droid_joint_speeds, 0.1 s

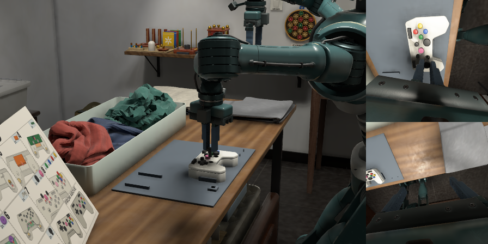R joints 122 60 -97 114 -67 102 -125, 378 -261 1130, 0 0 -100, 0 -100 0, 110. L joints 100 46 -111 119 89 -74 -32, 385 169 917, 0 0 -100, -97 25 0, 16. Torso joints 402. Base. Camera -34 1413 1381, 36 -89 -29, -93 -37 -1

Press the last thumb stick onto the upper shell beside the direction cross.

[0.00, 0.00, 0.00, 0.00, 0.00, 0.00, 0.00, 0.00, 0.00, 0.00, 0.00, 0.00, 0.00, 0.00, 0.00, 1.00, 0.000, 0.000, 0.000, 0.00]
